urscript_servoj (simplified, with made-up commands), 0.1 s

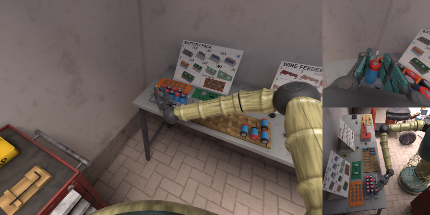R joints 91 14 58 97 -20 57 125, 872 193 92, 87 49 -6, 49 -87 0, 31. Torso joints 635. Base. Camera 131 17 669, 71 16 -68, 21 -98 0
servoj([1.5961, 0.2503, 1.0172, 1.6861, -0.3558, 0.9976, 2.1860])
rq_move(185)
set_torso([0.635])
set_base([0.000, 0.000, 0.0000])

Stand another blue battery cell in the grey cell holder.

servoj([1.5969, 0.2501, 1.0169, 1.6846, -0.3482, 0.9914, 2.1856])
rq_move(151)
set_base([0.000, 0.000, -0.0001])
